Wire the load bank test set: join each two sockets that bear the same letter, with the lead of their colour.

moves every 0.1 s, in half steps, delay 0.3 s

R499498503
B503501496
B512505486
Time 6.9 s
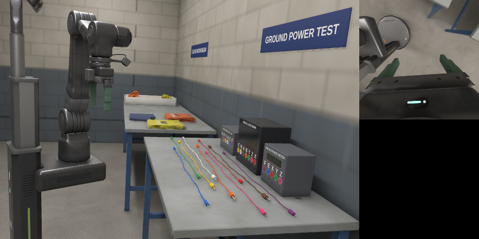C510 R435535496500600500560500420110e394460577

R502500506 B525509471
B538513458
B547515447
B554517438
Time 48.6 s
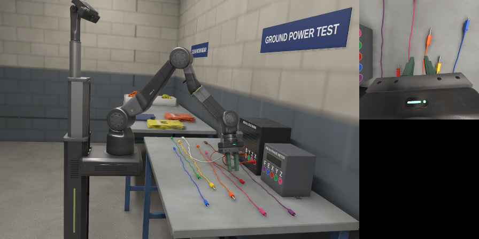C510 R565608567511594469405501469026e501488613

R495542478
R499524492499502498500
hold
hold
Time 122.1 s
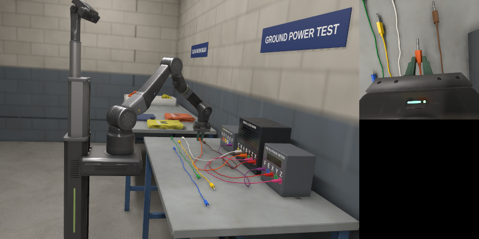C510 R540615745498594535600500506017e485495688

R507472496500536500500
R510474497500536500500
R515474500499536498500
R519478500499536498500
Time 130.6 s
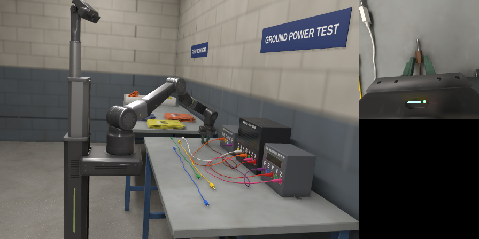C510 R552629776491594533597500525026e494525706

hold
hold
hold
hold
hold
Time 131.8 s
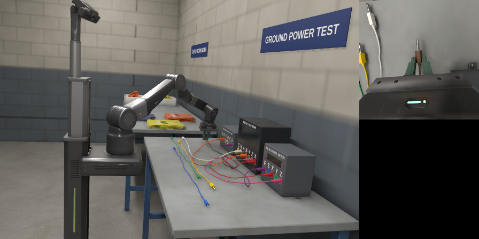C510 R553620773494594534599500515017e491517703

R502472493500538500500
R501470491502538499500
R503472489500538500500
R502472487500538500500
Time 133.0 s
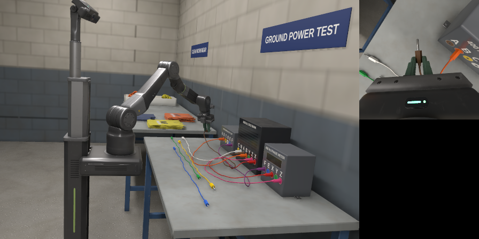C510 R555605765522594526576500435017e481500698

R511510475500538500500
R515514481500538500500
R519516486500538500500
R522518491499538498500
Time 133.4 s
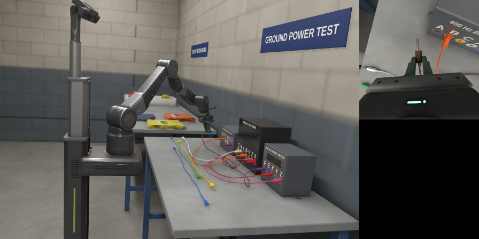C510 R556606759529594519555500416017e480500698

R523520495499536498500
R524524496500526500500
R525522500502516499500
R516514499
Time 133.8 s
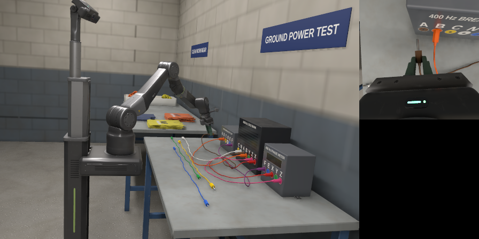C510 R561611757534594508526499403017e483505701

hold
hold
R497496499
R500498500
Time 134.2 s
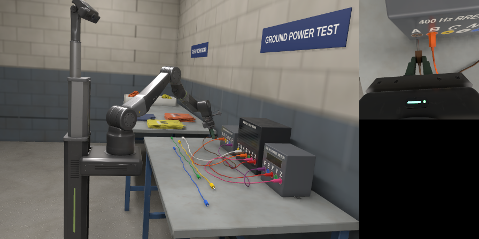C510 R565614757534594507519500402017e485509703

R507498502500502500500
R515496501
R522496503
R525498505501500502500
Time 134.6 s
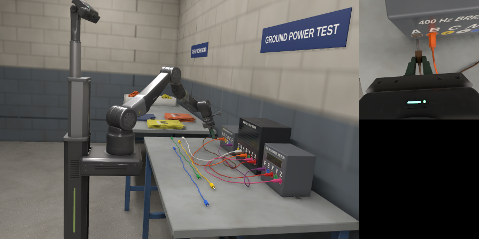C510 R565614757534594507519500402017e485510703

R529496505
R531498505500500500500
R533498506
R535496505
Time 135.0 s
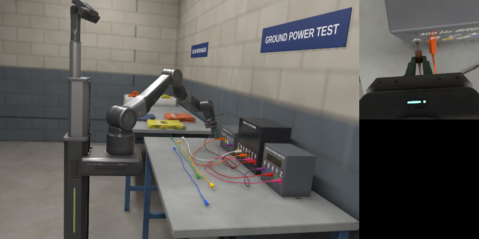C510 R571614758533594506518500402017e489514704

R527496504
hold
hold
R507496502
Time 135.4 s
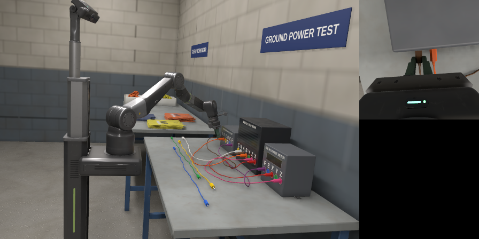C510 R574614759532595505518499402017e491518704

R498496501
R497496499
R497496497501500497510
R499496496501500497509
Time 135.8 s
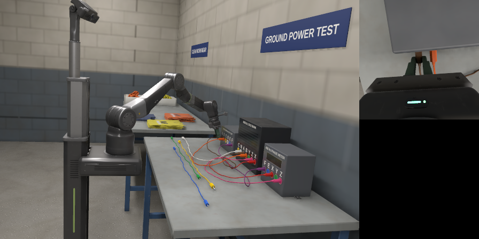C510 R574614759532595506518500402017e491517704

hold
hold
hold
hold
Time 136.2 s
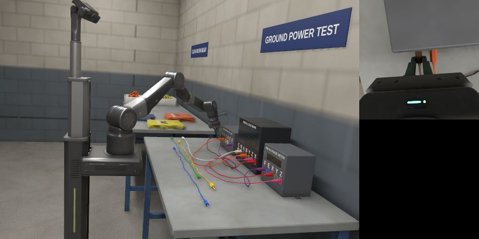C510 R574614759533594507518500402026e490516704

hold
hold
R488474495
R475452495500498500500
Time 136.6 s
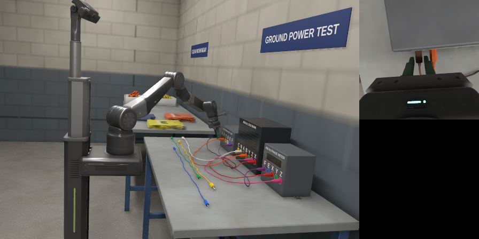C510 R574614759534594507518500402026e490516704

R455446498500486500500
R441458500500472500500
R442472508500466500500
R450486516500464500500
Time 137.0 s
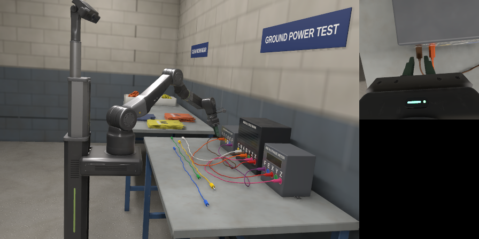C510 R569607758533594508522500403026e486509702

R456496520500462500500
R457498522500462500500
R455496523500462500500
R455496523500462500500
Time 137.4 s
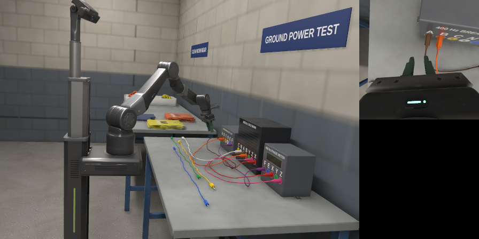C510 R558603762530594516548500412026e480501700

R457498524500464500500
R457500524500464500500
R455500525500462500500
R455500523500462500500
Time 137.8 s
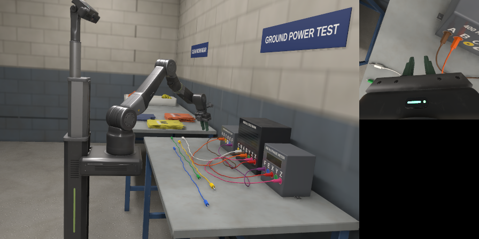C510 R549603768525594524570500429026e477499700

R457500524501464502500
R457500524501464502500
R457502524500462500500
R457502524500462500500
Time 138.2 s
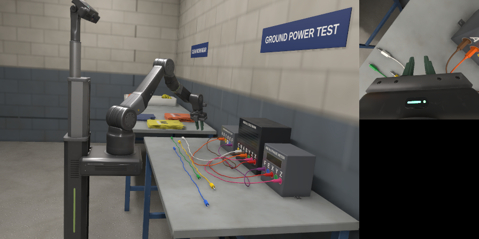C510 R540604774517594530587500451026e474498701

R457504524500462500500
R457508524500462500500
R457512524500464500500
R459514524500464500500
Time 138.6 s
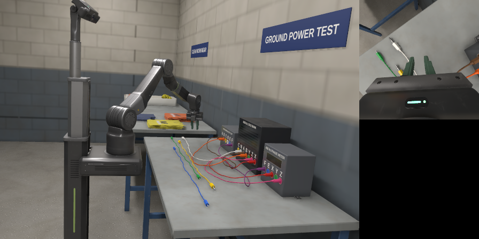C510 R531605779508594533597500478026e472499703

R461516523500462500500
R464520524500462500500
R466532526500464500500
R470542524501466502500
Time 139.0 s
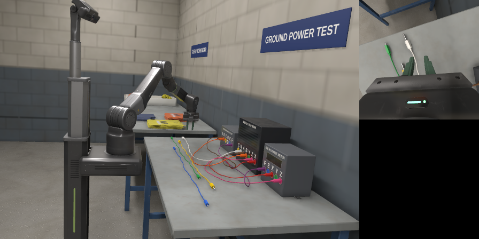C510 R522608785498594534600500506026e471502707

R479546519503476501500
R488542514502490499500
R494524506
R496506501500500500500
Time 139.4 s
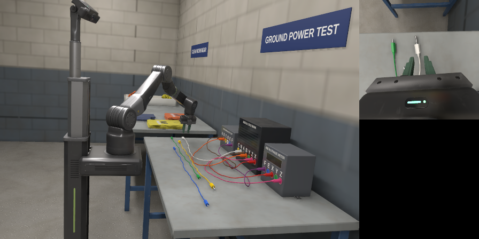C510 R516618791490594533595500530026e472510712

hold
hold
R497518503500498500500
R495534510500496500500
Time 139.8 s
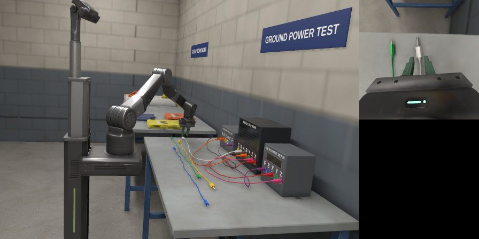C510 R516620792490594533595500530026e472512713

R495538512
R497528509
R497516503
hold
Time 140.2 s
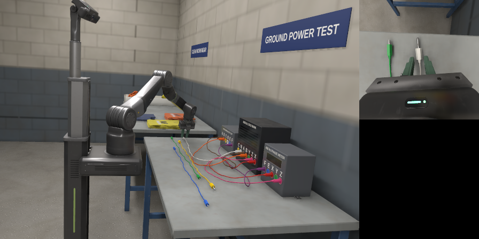C510 R515626794489594532595500532026e473517716

hold
R499498496500500500474
hold
hold
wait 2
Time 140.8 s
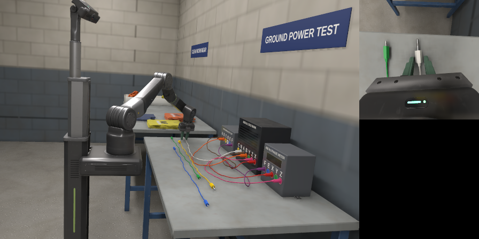C510 R515629795489594532595500532026e473519717

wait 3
R499474492
R503448484502502499500
R507422481502512499500
R507414481500522500500
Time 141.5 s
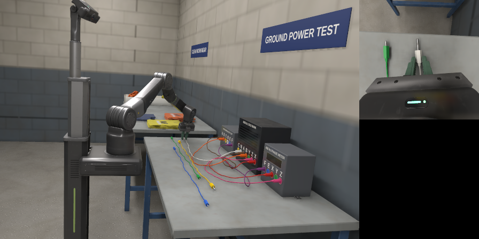C510 R515627794489594532595500532017e473518716

R513426475498530501500
R522448464500534500500
R532468454500536500500
R535478451500536500500
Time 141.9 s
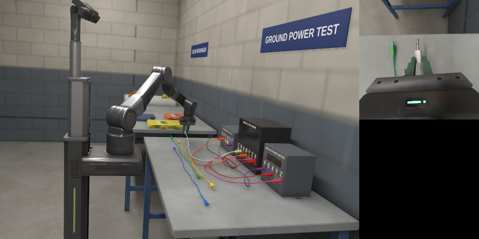C510 R517612791493594534598500521017e470505710

R534486449500536500500
R534488449500536500500
R536492449500536500500
R535494447500536500500
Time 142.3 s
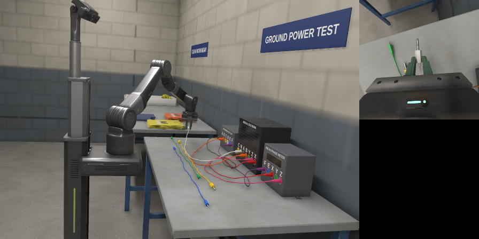C510 R525606780503594534600500491017e471498703

R535496447500536500500
R535496447500536500500
R535498447500536500500
R535498447498536501500
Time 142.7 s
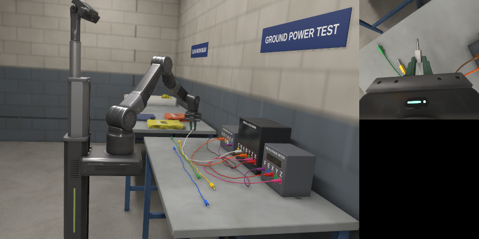C510 R531605770511594533595501467017e472494698

R535498447497536499500
R535498445499536498500
R535498445500536500500
R535498447500536500500
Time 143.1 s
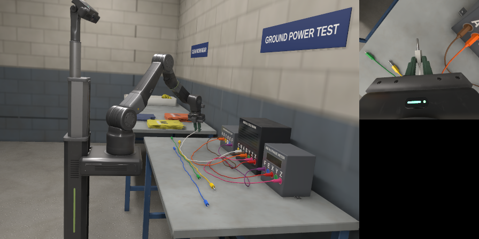C510 R540605758520594527580500440017e474492694

R536500449500536500500
R538502448500536500500
R538504448500536500500
R538504448500536500500
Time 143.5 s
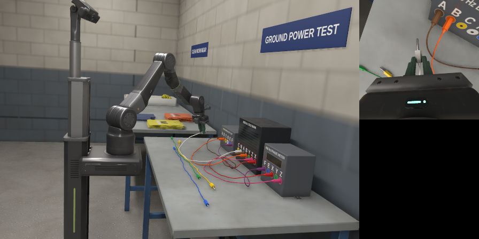C510 R547605748526594522564500423017e476490691

R541506451499536498500
R544512454499536498500
R550520459500532500500
R554528466500524500500
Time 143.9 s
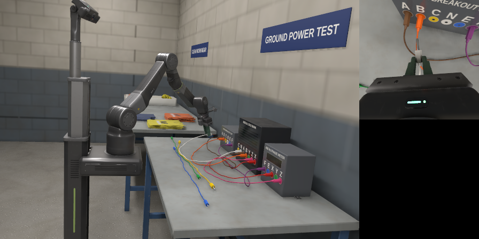C510 R556606737530594514540501409017e481491688

R546530481500514500500
R534528495
R517514501
R504502499
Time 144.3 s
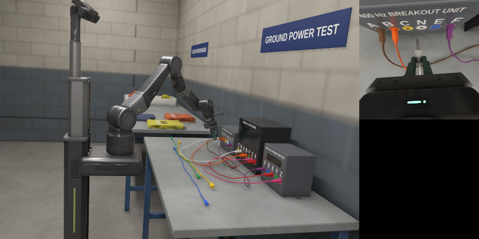C510 R567612729533594507520500402017e488497689

hold
hold
R506498500500502500500
R515496501
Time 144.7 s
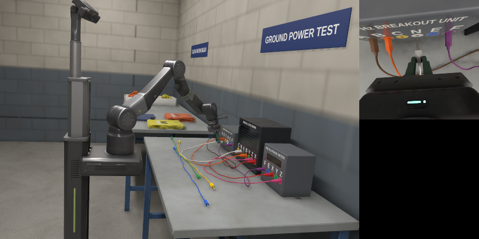C510 R570615729533594507519500402017e490500689

R522496503
R527496504
R528498503
R531496505
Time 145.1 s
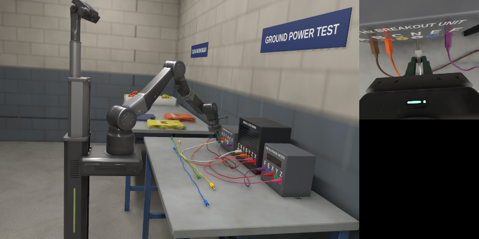C510 R573614729533594506518500402017e491501690

R535498505
R538498507
R535498505503500495500
hold
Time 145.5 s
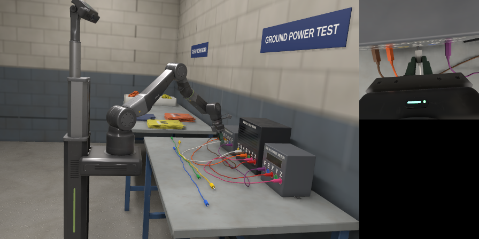C510 R577614730531595506518500402017e494505690

hold
R509496501
R499496498
R497496497
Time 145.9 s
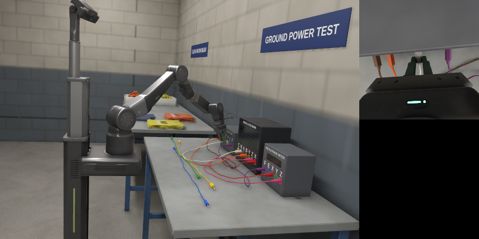C510 R579614731531595506518500402017e496507690

R497496497501502496510
R499496496499502496509
hold
hold
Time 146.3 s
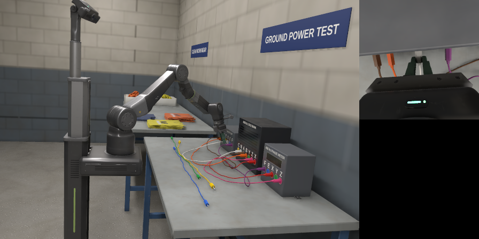C510 R579614731532594506518500402017e495505690

hold
hold
hold
R497498499
